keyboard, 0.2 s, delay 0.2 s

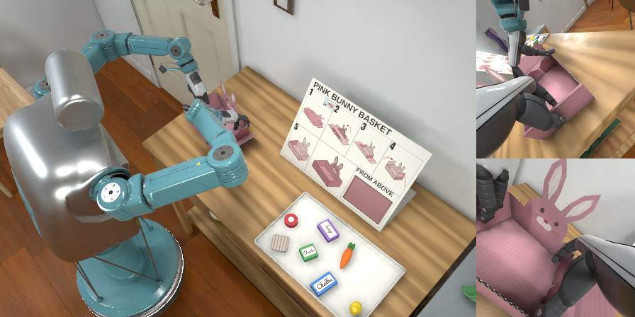R -139 1227 943, -3 100 -2, 81 4 58, 96, tips 15 -38 105, 21 80 125, 3 121 122. L -246 1231 1091, 0 100 1, -58 -1 82, 6, tips 15 -38 125, 15 -74 126, 6 -44 74. Base. Camera 1268, -7 83 56, 100 8 0

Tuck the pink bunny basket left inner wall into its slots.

L> x6 thumb 0 -5 -1 index 0 4 0 middle 0 0 -2
